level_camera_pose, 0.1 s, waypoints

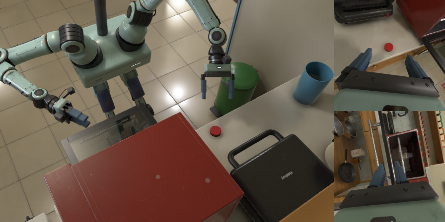R -284 1042 694, 88 -1 -48, -2 -100 -2, 30. L 227 954 763, 3 65 -76, -100 0 -3, 94. Camera 1072, 3 81 58, 100 -3 0
R429760424588499452498400498030 L557738441503565424400500497094

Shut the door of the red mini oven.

R431767422588500452498400497030 L557739441
